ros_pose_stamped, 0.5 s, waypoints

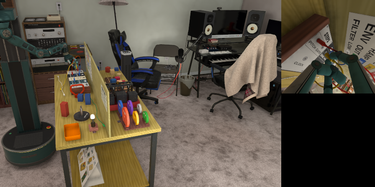R -78 552 937, 55 51 -66, 58 34 74, 19, tips 0 28 103, 11 7 150, -11 6 151. Base. Camera 2300 407 1792, -84 31 -45, 33 94 3
pose: {position: {x: -0.0784, y: 0.5519, z: 0.9372}, orientation: {x: 0.427, y: 0.805, z: 0.388, w: 0.138}}
gripper: {position: 0.0195}
thumb: {thumb_x: 0.0000, thumb_y: 0.0283, thumb_z: 0.1030}
index: {index_x: 0.0114, index_y: 0.0066, index_z: 0.1502}
middle: {middle_x: -0.0110, middle_y: 0.0064, middle_z: 0.1509}
base: {forward: 0.0000, left: 0.0000, turn_left: 0.000}

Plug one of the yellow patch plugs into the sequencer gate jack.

pose: {position: {x: -0.0625, y: 0.5636, z: 0.9215}, orientation: {x: 0.427, y: 0.806, z: 0.387, w: 0.136}}
gripper: {position: 0.0048}
thumb: {thumb_x: 0.0000, thumb_y: 0.0291, thumb_z: 0.1035}
index: {index_x: -0.0007, index_y: -0.0009, index_z: 0.1429}
middle: {middle_x: 0.0004, middle_y: -0.0003, middle_z: 0.1435}
